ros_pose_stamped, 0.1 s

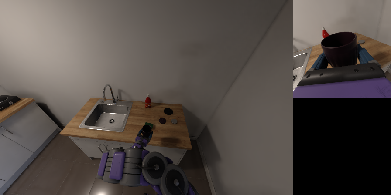R 538 195 207, 94 -33 -12, -34 -94 0, 82. Base. Head 6 39. Camera 63 154 981, 77 8 -63, 10 -99 0
pose: {position: {x: 0.5384, y: 0.1955, z: 0.2069}, orientation: {x: 0.737, y: -0.129, z: 0.654, w: 0.111}}
gripper: {position: 0.0824}
base: {forward: 0.0000, left: 0.0000, turn_left: 0.000}
head: {pan: 0.101, tilt: 0.680}

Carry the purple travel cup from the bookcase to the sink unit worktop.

pose: {position: {x: 0.5364, y: 0.1952, z: 0.2081}, orientation: {x: 0.736, y: -0.130, z: 0.655, w: 0.111}}
gripper: {position: 0.0560}
base: {forward: 0.0150, left: -0.0003, turn_left: 0.000}
